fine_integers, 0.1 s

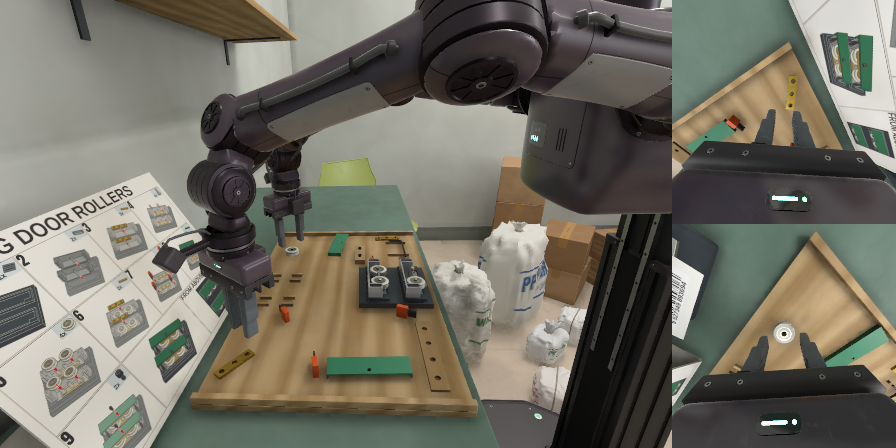R 638 -169 872, 0 0 -100, -70 -71 0, 45. L 636 210 903, 0 0 -100, 81 -59 0, 24. Base. Camera 459 624 1221, 7 -93 -36, -100 -7 -4
63775,-16928,87235,-29048,11902,25,4491,63550,21011,90267,-28015,-14164,-55,2368,0,0,0

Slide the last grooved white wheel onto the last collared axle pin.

63749,-16950,86895,-29050,11905,22,4491,63546,21013,90271,-28014,-14164,-50,2368,3,-1,-1
